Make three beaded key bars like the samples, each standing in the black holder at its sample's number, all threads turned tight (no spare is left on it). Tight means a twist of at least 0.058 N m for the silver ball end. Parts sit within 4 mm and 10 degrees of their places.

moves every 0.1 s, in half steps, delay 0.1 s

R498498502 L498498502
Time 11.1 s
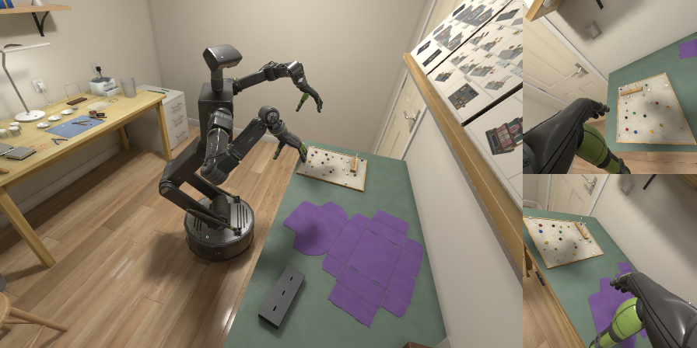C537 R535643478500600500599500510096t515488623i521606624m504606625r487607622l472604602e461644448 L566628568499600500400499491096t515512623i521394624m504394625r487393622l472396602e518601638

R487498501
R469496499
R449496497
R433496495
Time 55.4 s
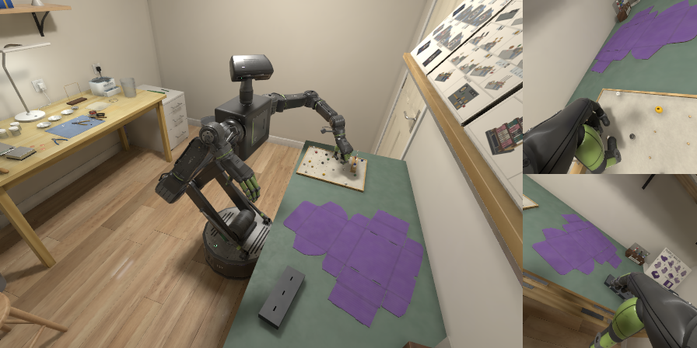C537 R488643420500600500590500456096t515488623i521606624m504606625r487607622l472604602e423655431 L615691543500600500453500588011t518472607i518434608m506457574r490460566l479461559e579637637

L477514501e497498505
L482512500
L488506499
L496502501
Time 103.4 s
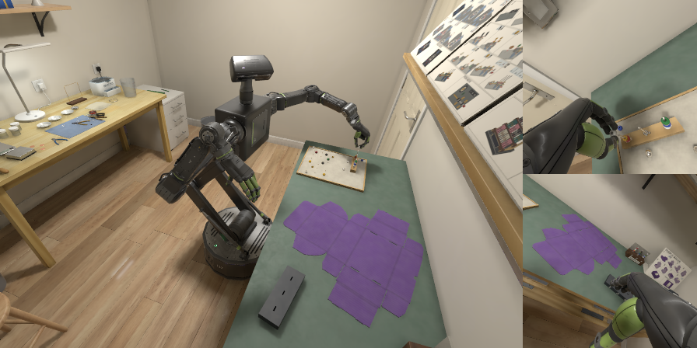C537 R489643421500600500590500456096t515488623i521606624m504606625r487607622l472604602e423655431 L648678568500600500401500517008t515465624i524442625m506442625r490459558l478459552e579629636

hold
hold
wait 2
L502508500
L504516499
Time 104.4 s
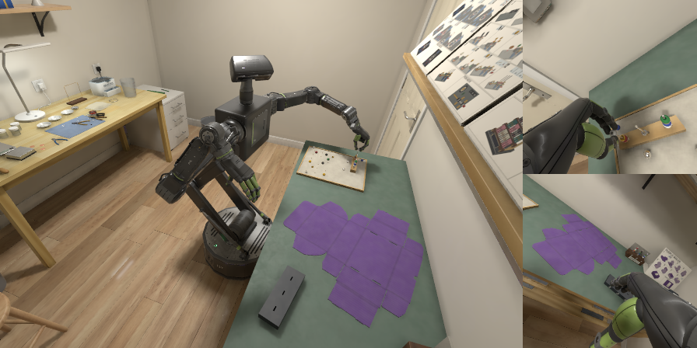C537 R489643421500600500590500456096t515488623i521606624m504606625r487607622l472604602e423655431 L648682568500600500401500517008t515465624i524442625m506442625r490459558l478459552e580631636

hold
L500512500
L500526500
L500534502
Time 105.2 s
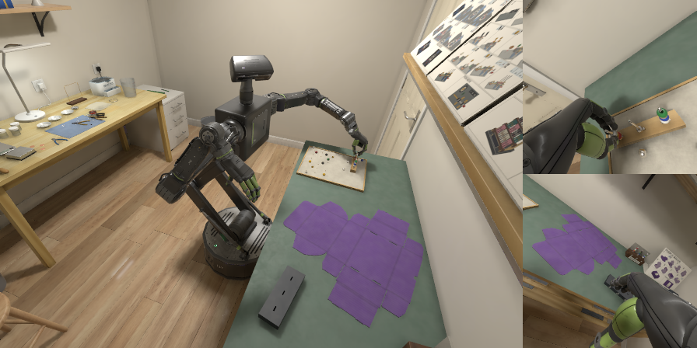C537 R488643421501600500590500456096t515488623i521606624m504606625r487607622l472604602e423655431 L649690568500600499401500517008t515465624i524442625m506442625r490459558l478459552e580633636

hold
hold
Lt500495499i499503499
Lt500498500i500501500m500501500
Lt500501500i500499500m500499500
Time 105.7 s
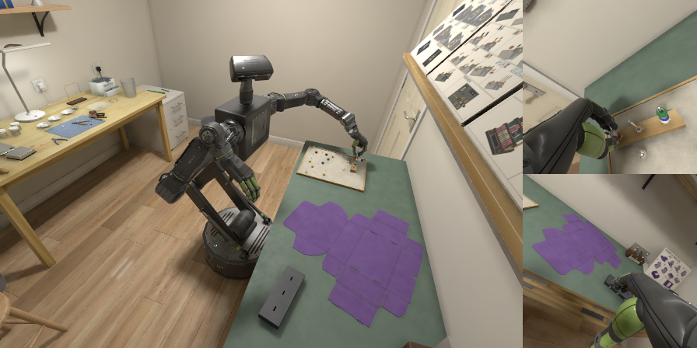C537 R488643421501600500590500456096t515488623i521606624m504606625r487607622l472604602e423655431 L649690568500600499401500516008t515465624i524442625m506442625r490459558l478459552e580633636

Lt500503500i500497500m500496500
Lt500505500i500495500m500495500
Lt500506500i500493500m500493500r500501503l500502502
Lt501504500i500495500m500496500r500502503l500501504
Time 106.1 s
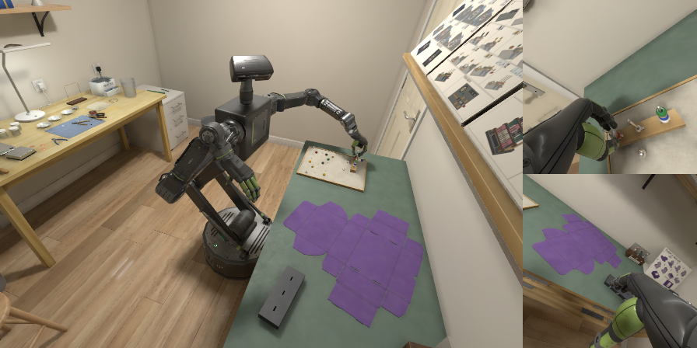C537 R489643421500600500590500456096t515488623i521606624m504606625r487607622l472604602e423655431 L648690568500600500401500517021t514471625i524435625m506435625r490459560l478460554e580634635

L500498502i500498500r500501506
L500494502l500500503
L500478502r500499503
L500456500r500500502l500500502
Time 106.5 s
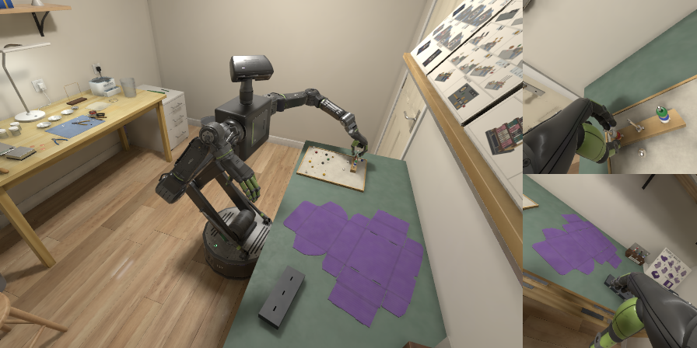C537 R489643421500600500590500456096t515488623i521606624m504606625r487607622l472604602e423655431 L648689568500600500401500517023t515472624i524434625m506434625r490460564l478460557e580633636

L500438502l501500501
L502434502500502500500r500500501l501500501e500474498
L508452502500516500500
L514480501500532500500l500501501
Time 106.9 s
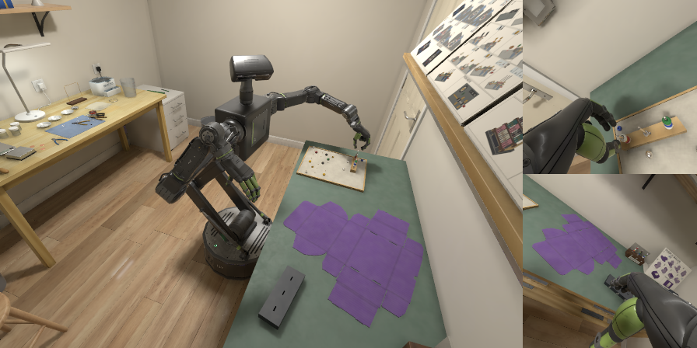C537 R488643420501600500590500456096t515488623i521606624m504606625r487607622l472604602e423655431 L650676568500600500403500525023t515472624i524435625m506434625r490460566l479460559e580629636

L518504504500544500500
L521514505500554500500
L525518506500558500500
L526522504500560500500
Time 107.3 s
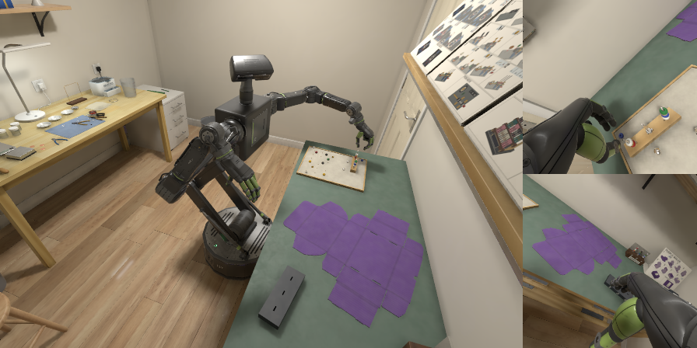C537 R489643421500600500590500456096t515488623i521606624m504606625r487607622l472604602e423655431 L655680568499600500420500560023t515472624i524435625m506434625r490460566l478461559e580631636

L526522504500560500500
L524522503500558498500
L520526502500550498500
L514530503500536500500
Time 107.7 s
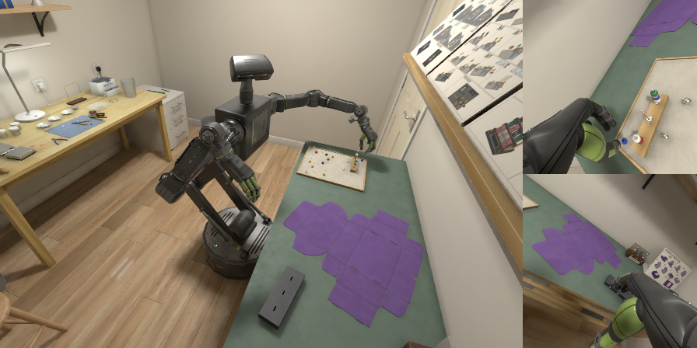C537 R489643421500600500590500456096t515488623i521606624m504606625r487607622l472604602e423655431 L659685569499600500448500586023t515472624i524435625m506434625r490460566l478461559e584636629

L508528502500520500500
L502522502
L500512502
hold
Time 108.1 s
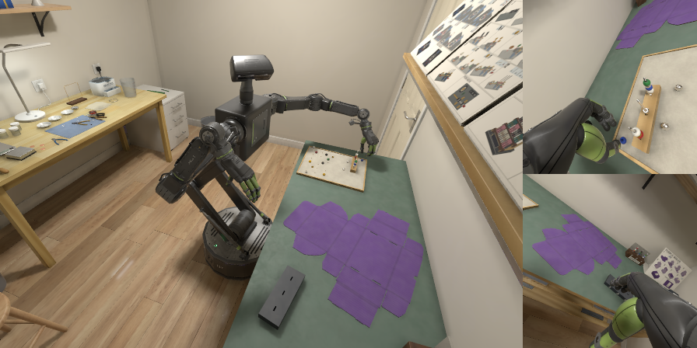C537 R489643420500600500590500456096t515488623i521606624m504606625r487607622l472604602e423655431 L660689569499600499453500588023t515472624i524435625m506434625r490460566l478461559e585638626

hold
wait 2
L499514504t500498500m500501500
L499528506t500499500i500501500
L499534504
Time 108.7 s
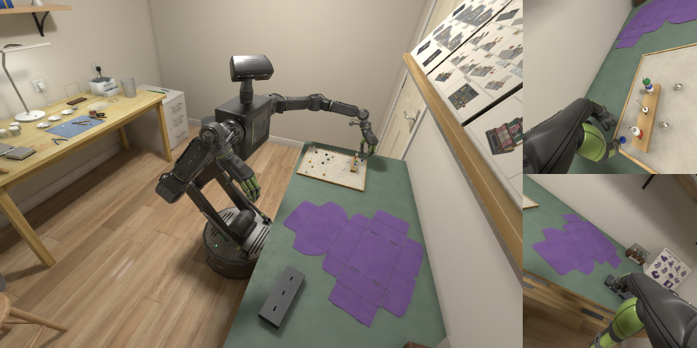C537 R489643420500600500590500456096t515488623i521606624m504606625r487607622l472604602e423655431 L660692569500600500453500588021t515471624i524435625m506435625r490460566l478461559e585640626

L500530502e500506498
L500526502
L500518502
L498510500
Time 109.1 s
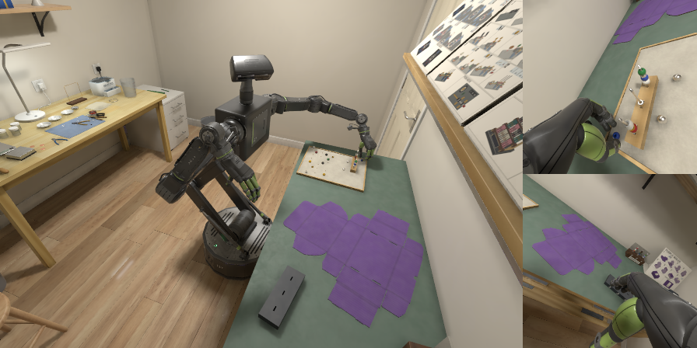C537 R489643421500600500590500456096t515488623i521606624m504606625r487607622l472604602e423655431 L660698570500600500453500588021t515471624i524435625m506435625r490460566l478461559e585641626

hold
hold
L500498502
Lt500495500i500505500m500505500
hold
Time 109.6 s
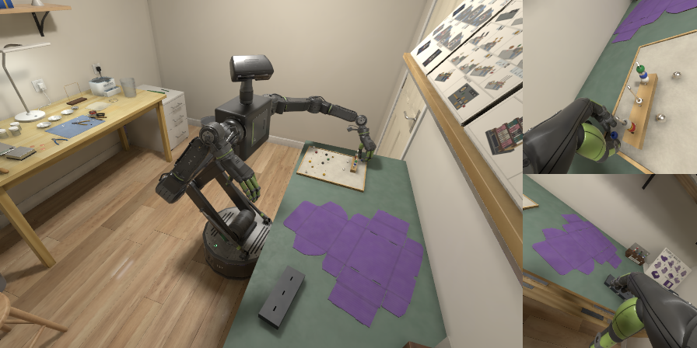C537 R489643421500600500590500456096t515488623i521606624m504606625r487607622l472604602e423655431 L660699570500600500453500588016t515469625i524438625m506438626r490460566l478461559e585641626

Lt500495500i500505500m500505500
Lt500495500i500505500m500505500
Lt499495500i500505500m500505500
Lt499495500i500506500m500506500
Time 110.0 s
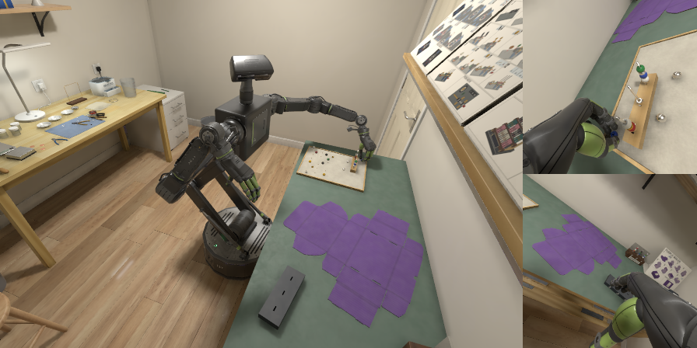C537 R489643421500600500590500456096t515488623i521606624m504606625r487607622l472604602e423655431 L660699570500600500453500588005t515464625i524444626m506443626r490460566l478461559e585641626

Lt500500499i500506500m500501500
Lt500496498i500501499m500503498
Lt500494498i499500499m500503498r500500498l501500498
Lm500503498r500500497
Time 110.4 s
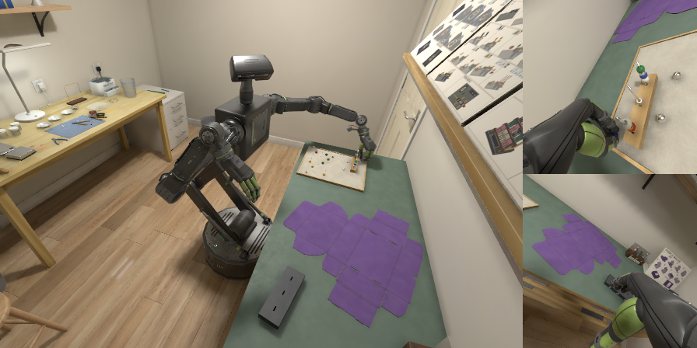C537 R489643421500600500590500456096t515488623i521606624m504606625r487607622l472604602e423655431 L660699570500600500453500588002t515463624i523447625m506443626r490460565l479461558e585641626

Lr500500497l501500497
Lm500504498r500499497l500499498
Lt500496499i500501499l500499498
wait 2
L495500505
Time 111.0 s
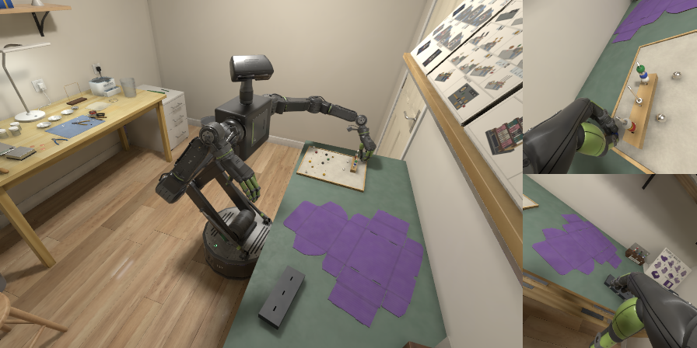C537 R489643421500600500590500456096t515488623i521606624m504606625r487607622l472604602e423655431 L660699570500600500453500588002t516462624i523447624m506443626r490459561l479460555e585641626

L492500508
L492500510
L493500511
hold
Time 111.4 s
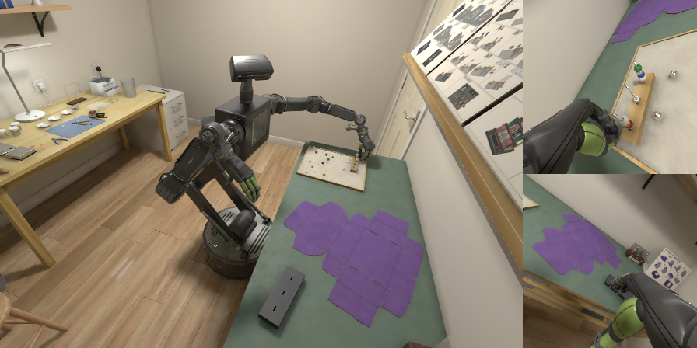C537 R488643421500600500590500456096t515488623i521606624m504606625r487607622l472604602e423655431 L659699572500600500453500588002t516462624i523447624m506443626r490459561l479460555e584641628

hold
hold
Lt500498499m500502499
Lt500499500m500500501
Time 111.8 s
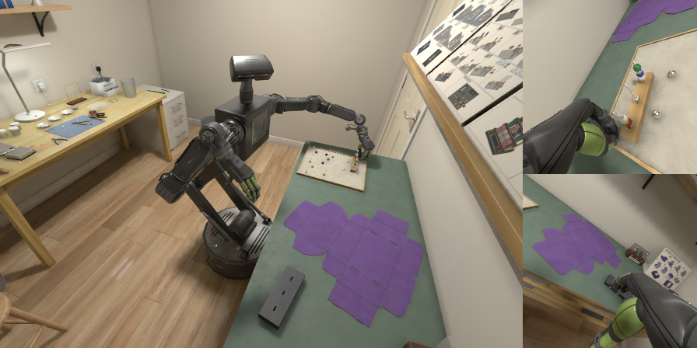C537 R488643421500600500590500456096t515488623i521606624m504606625r487607622l472604602e423655431 L659699572500600500453500588002t516462624i523447624m507443626r490459561l479460555e584641628

Lt500502500i500498500m500498500
Lt500504500i500495500m500495500
Lt500509500i501489501m500490499r500500501l500500501
Lt499509500i501490501m500493499r500500502l500500502
Lt499506500l500501503
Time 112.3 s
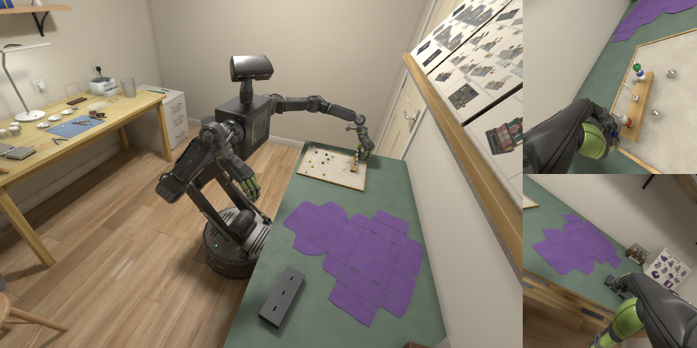C537 R489643421500600500590500456096t515488623i521606624m504606625r487607622l472604602e423655431 L659699572500600500453500588021t515471624i524437625m506434625r490459563l478460557e584641628

Lt500502500r500500502
Li500499500r500500502
Lr500500502l501500501
L498490502
L498476502
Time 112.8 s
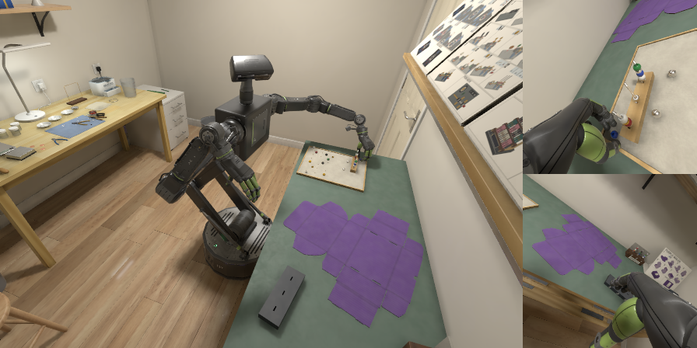C537 R489643421500600500590500456096t515488623i521606624m504606625r487607622l472604602e423655431 L659698572500600500453500588023t515472624i524435625m506434625r490459565l479461559e584641628

L500464502l500500501
L498460500
L498464500
L500472500
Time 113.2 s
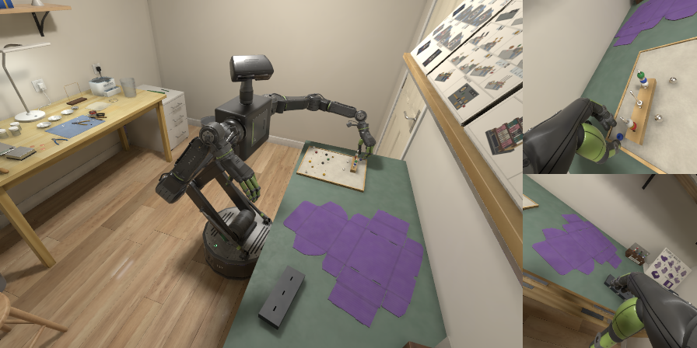C537 R489643421500600500590500456096t515488623i521606624m504606625r487607622l472604602e423655431 L659691572500600500453500588023t515472624i524435625m506434625r490459566l479461560e584639629

L500484502
hold
hold
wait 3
L498498500500482500500
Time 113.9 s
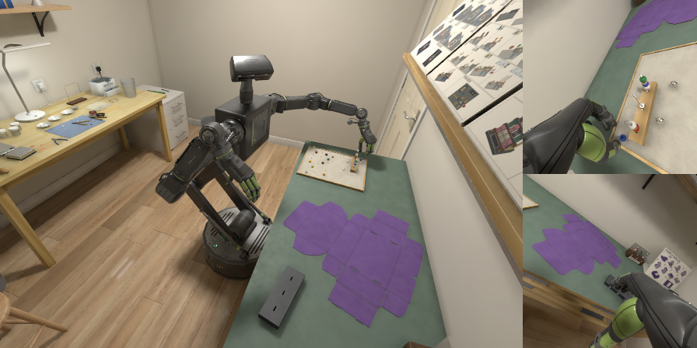C537 R489643421500600500590500456096t515488623i521606624m504606625r487607622l472604602e423655431 L659689572500600500453500588023t515472624i524435625m506434625r490459566l479461560e584638629

L498498498500464500500
L498496500500464498500
L498498500500472498500
L500498500498484500500e496488507
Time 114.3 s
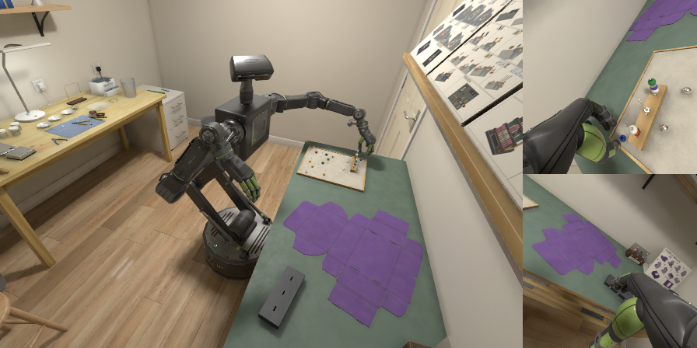C537 R489643421500600500590500456096t515488623i521606624m504606625r487607622l472604602e423655431 L659689571500600500434500575023t515472624i524435625m506434625r490459566l479461560e582636633

hold
hold
hold
hold
L498518500502500500500
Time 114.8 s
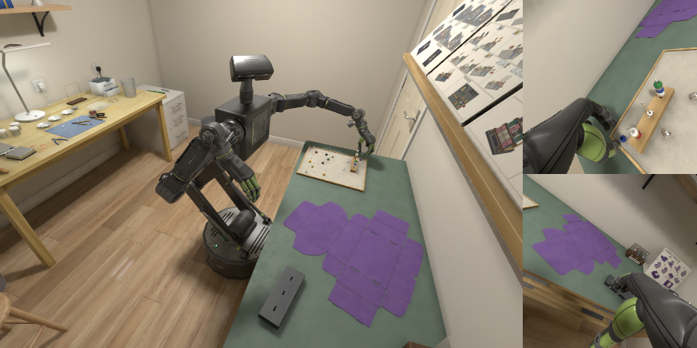C537 R489643421500600500590500456096t515488623i521606624m504606625r487607622l472604602e423655431 L659689571500600499432501573023t515472624i524435625m506434625r490459566l479461560e582635633

L500536500
L500544500
L500538500
L500530500
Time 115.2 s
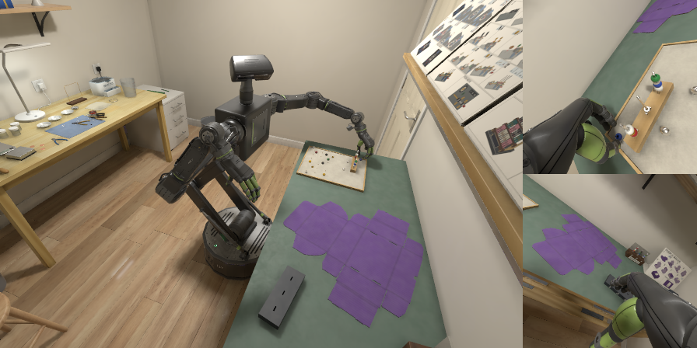C537 R489643421500600500590500456096t515488623i521606624m504606625r487607622l472604602e423655431 L659698571500600500432500573023t515472624i524435625m506434625r490459566l479461560e582638632

L500520500
L498510500
hold
hold
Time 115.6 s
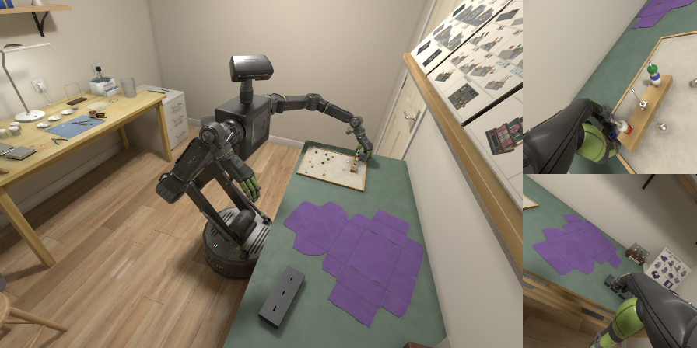C537 R489643421500600500590500456096t515488623i521606624m504606625r487607622l472604602e423655431 L659700571500600500432500573023t515472624i524435625m506434625r490459566l479461560e582640632

L500502502
L500504502
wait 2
Lt500496500i500504500m500505500
hold
L500504500t500495500i500504500m500505500
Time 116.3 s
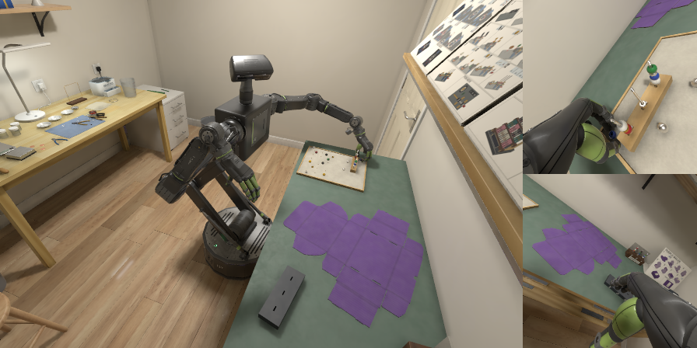C537 R488643421501600500590500456096t515488623i521606624m504606625r487607622l472604602e423655431 L659700571500600500432500573018t515471625i524438625m506438625r490459566l479461560e582640632

Lt500495500i500504500m500505500
Lt500494499i500504500m500505500
Lt500494499i500504500m500505500
Lt500496500i500504500m500503500
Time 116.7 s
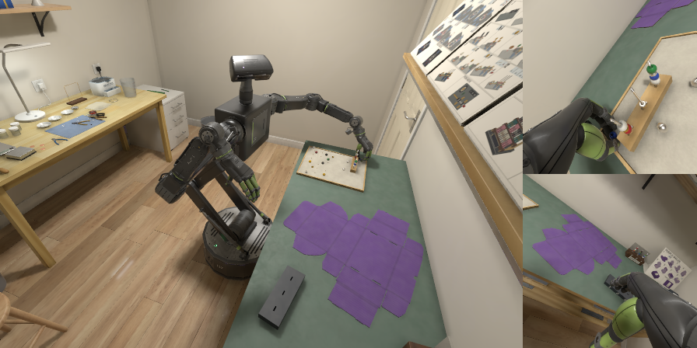C537 R488643421501600500590500456096t515488623i521606624m504606625r487607622l472604602e423655431 L659700571500600500432500573011t515469625i524443625m507443626r490459566l479461560e582640632

Lt500499500i500504500m500499500
Li499505500m500499499
Lt500497499m500502499
Lt501492498i499501499m500505499l500500499
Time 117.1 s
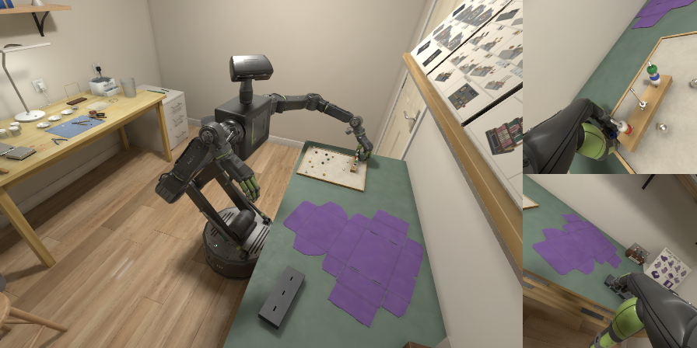C537 R488643421501600500590500456096t515488623i521606624m504606625r487607622l472604602e423655431 L659700571500600500432500573009t515469625i524447626m507442625r490459566l479461560e582640632

Lt501489498i499501499m499505499r500500497l501500497
hold
Lr500500497l501500497
Li500503499r500500497l500500498
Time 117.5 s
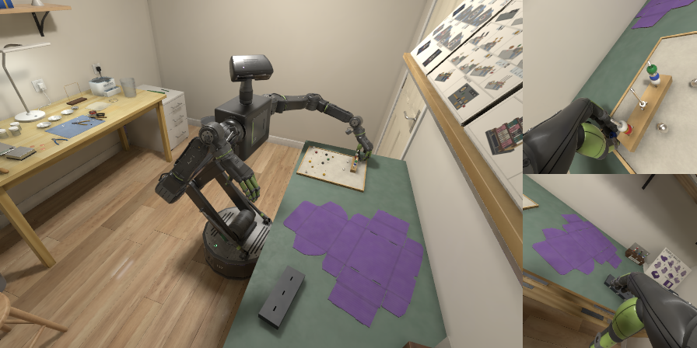C537 R488643421501600500590500456096t515488623i521606624m504606625r487607622l472604602e423655431 L659700571500600500432500573007t515467625i523446625m506443626r490459562l479461556e582640632

Ll500500498
Lt500491497r500500497l500500498
hold
L500500500i499502499m500505498r500499498l500499498
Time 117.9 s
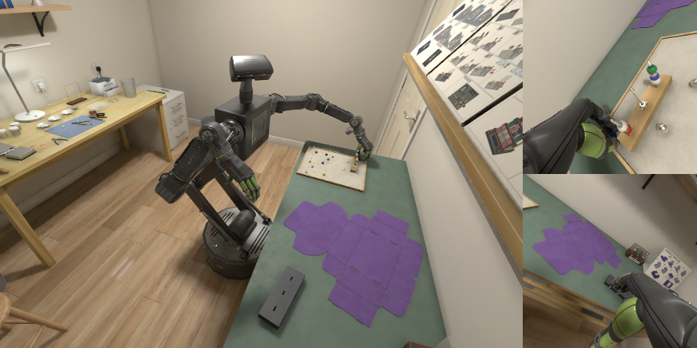C537 R488643421501600500590500456096t515488623i521606624m504606625r487607622l472604602e423655431 L659700571500600500432500573007t515467625i524447625m506443626r490460559l479461554e582640632

L500490500
L500470502
L500448502t500492498r499499499l500499499
L495430497
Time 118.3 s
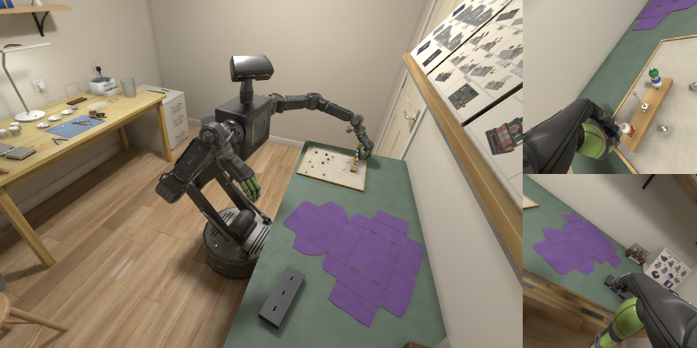C537 R489643421500600500590500456096t515488623i521606624m504606625r487607622l472604602e423655431 L659693571500600500432500573007t515466625i523446625m506443626r490458558l478459552e582638632

L490414492
L475420476500504500500
Re500500500 L457440456500512500500e497474503
L445460443500516500500e500478500
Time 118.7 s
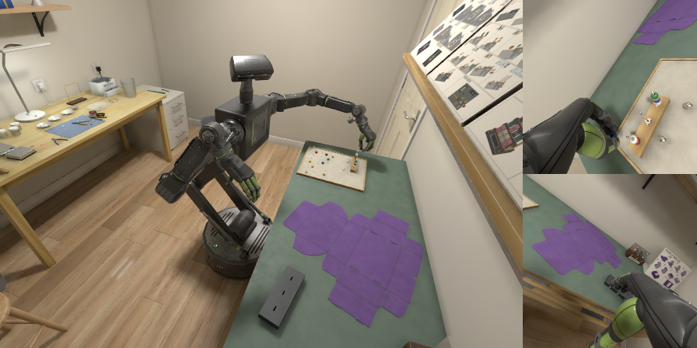C537 R489643421500600500590500456096t515488623i521606624m504606625r487607622l472604602e423655431 L654680566500600500435500576007t515466625i523446625m506443626r490458558l478459552e581632634

L443474442500516500500
L457488456500512500500t499492498m500506497
L475502476
L490506492500502502500
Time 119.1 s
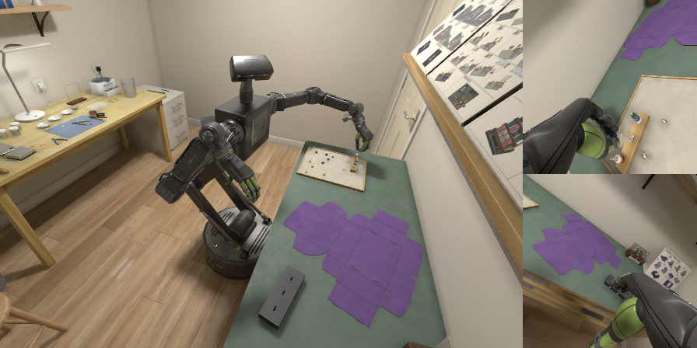C537 R488643420500600500590500456096t515488623i521606624m504606625r487607622l472604602e423655431 L644677556500600500442500581007t515467625i523446625m506443626r490458558l478459552e581631634

hold
L500500500
hold
hold
hold
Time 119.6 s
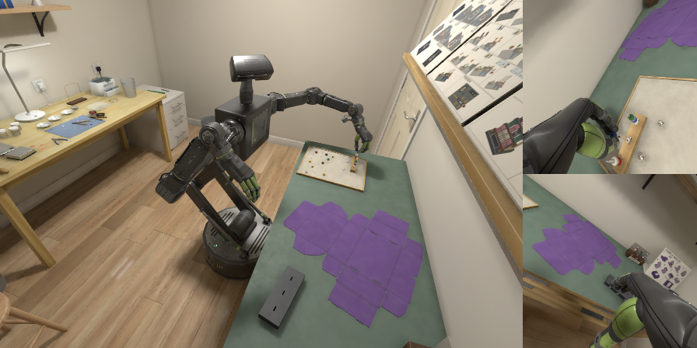C537 R489643420500600500590500456096t515488623i521606624m504606625r487607622l472604602e423655431 L644677556500600500442500581007t515467625i523446625m506443626r490458558l478459552e582631633

L498508500
L497518497
L498520498
L500514500
L500508500
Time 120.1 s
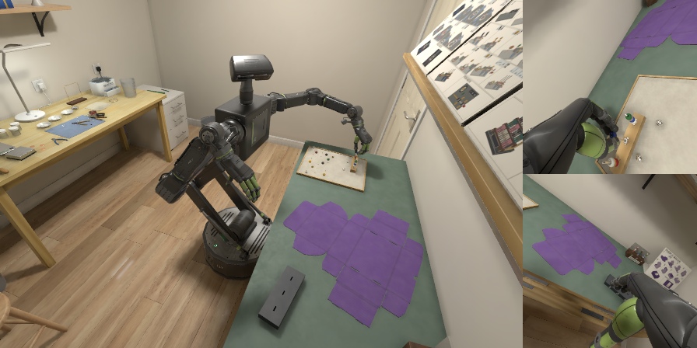C537 R489643420500600500590500456096t515488623i521606624m504606625r487607622l472604602e423655431 L644681555500600500442500581007t515467625i523446625m506443626r490458558l478459552e582632633

hold
hold
L500498502
L500500502
L500516502t499492498i500501500
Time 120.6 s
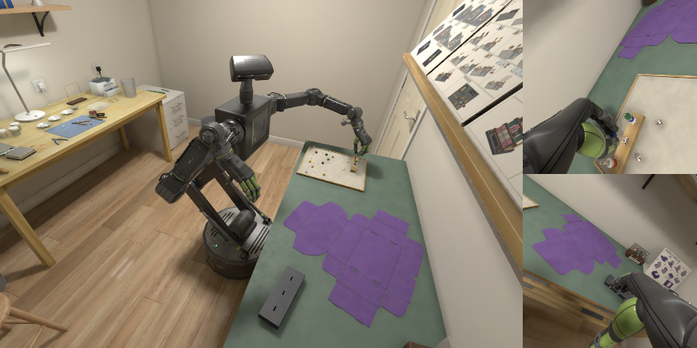C537 R489643420500600500590500456096t515488623i521606624m504606625r487607622l472604602e423655431 L644682555500600500442500581007t515467625i523446625m506443626r490458558l478459552e582633633

L500532502
L500542502
L500544500
L500534500
